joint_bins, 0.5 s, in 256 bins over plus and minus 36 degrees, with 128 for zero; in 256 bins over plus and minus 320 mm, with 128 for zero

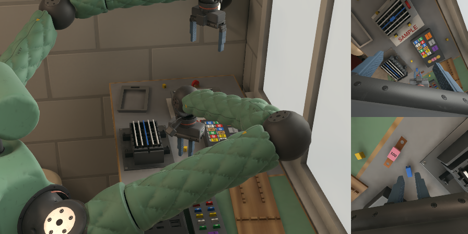R joints 117 35 -118 116 -75 71 56, 678 -83 55, 0 0 -100, -30 96 0, 24. L joints 119 17 -104 65 117 -97 46, 916 30 341, 0 0 -100, 0 -100 0, 110. Torso joints 460. Base. Camera -450 -1016 1127, 64 55 -54, 66 -75 1

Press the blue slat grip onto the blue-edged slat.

124 126 123 128 122 121 132 56 128 128 128 128 128 128 128 255 128 128 128 128
